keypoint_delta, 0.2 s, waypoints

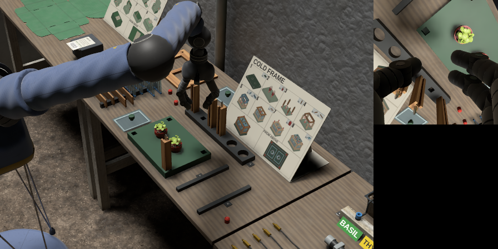R 30 1220 1709, -2 100 0, -99 -2 14, 37, tips 0 -31 177, 15 29 178, -15 29 178. Base. Camera 2237, 0 61 79, 100 1 0

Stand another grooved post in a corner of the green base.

R535505535508499519499500484t500500500i500500500m500500500
